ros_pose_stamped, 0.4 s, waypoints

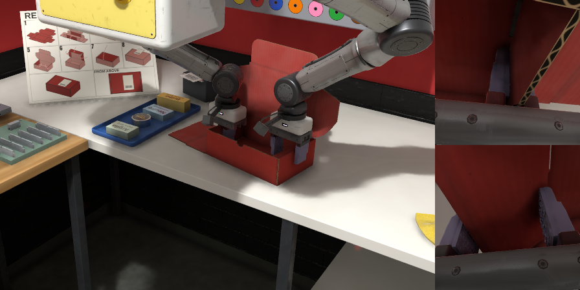R 404 -151 54, 0 -1 -100, 16 99 -1, 62. L 439 55 20, 1 0 -100, 16 99 0, 3. Camera -758 -671 701, 76 48 -45, 54 -84 3
right_pose: {position: {x: 0.4041, y: -0.1511, z: 0.0536}, orientation: {x: 0.082, y: 0.997, z: -0.004, w: 0.002}}
right_gripper: {position: 0.0618}
left_pose: {position: {x: 0.4391, y: 0.0546, z: 0.0200}, orientation: {x: 0.080, y: 0.997, z: 0.000, w: 0.006}}
left_gripper: {position: 0.0026}

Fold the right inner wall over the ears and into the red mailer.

right_pose: {position: {x: 0.3993, y: -0.1685, z: 0.0358}, orientation: {x: 0.082, y: 0.992, z: -0.092, w: -0.008}}
right_gripper: {position: 0.0143}
left_pose: {position: {x: 0.4374, y: 0.0530, z: 0.0094}, orientation: {x: 0.080, y: 0.997, z: -0.001, w: 0.005}}
left_gripper: {position: 0.0000}
